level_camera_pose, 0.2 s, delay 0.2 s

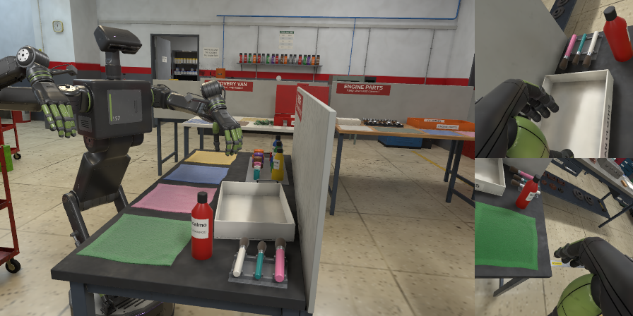R -506 176 922, 0 100 0, 78 0 -62, 96, tips 15 -12 123, 21 106 124, 4 106 125, -13 107 122, -28 104 102. L -40 254 1067, 0 100 -2, -60 2 80, 53, tips 15 -13 125, 21 -81 125, 4 -81 125, -12 -82 122, -27 -84 110. Base. Camera 481, 1 25 97, 100 -4 0
R374544480500600500578500438096t500500500i500500500m500500500r500500500l500500500 L490563517500600498440502580053t500500500i500500500m500500500r500500500l500500500 B500500500

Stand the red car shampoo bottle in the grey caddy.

R373545479500600500578500438096 L490564516500600499440501580054i499500500m500501500 B551412501
